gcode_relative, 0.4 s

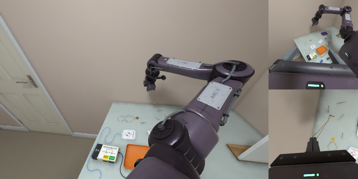R 315 -664 271, 24 -41 -88, -60 65 -46, 1. L 449 1 525, -20 -85 -49, -98 22 1, 110. Base. Camera 100 -79 654, 43 -73 -53, -86 -51 0

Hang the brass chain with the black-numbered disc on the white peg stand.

T1 G91 G1 X-0.2 Y0.3 Z46.0 A-1.0 B-0.6 C0.8 S0.0
T2 G91 G1 X0.1 Y0.4 Z-0.1
